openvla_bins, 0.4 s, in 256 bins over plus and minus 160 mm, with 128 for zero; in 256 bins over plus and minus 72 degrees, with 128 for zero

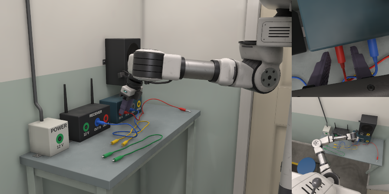R -94 59 1294, -33 87 37, 46 -19 87, 36. Base. Camera 398, 0 -98 -22

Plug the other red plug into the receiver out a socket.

142 108 120 128 133 129 84 128 128 128
